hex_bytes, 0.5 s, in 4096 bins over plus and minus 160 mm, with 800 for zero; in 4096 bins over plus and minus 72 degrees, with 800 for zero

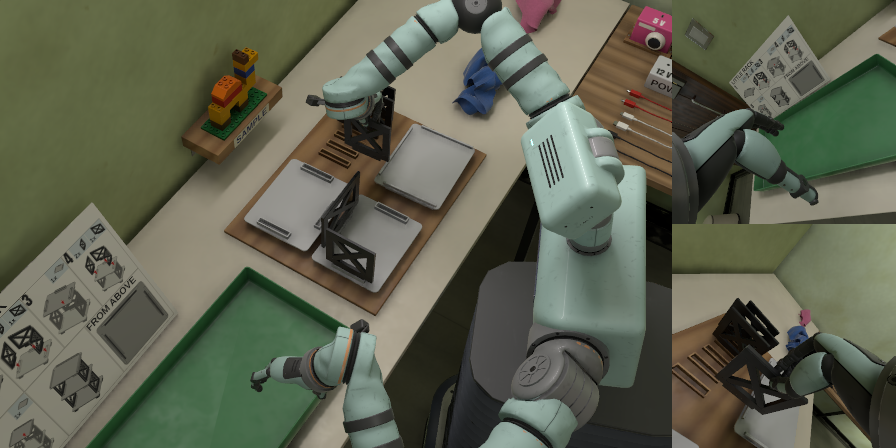R 81 1299 1185, 7 100 6, 53 -9 84, 2, tips 13 31 104, 18 45 105, 3 46 105. L -59 1234 551, 0 100 0, 98 0 -21, 81, tips 13 10 103, 18 -89 104, 3 -90 105. Base. Camera 1478, 1 82 58, 100 -1 0

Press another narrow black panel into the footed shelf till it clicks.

3C04A87D87F47BA7FBFFF8008008008008008008008008007FA800802800800800000800800800800800800800800800800800800
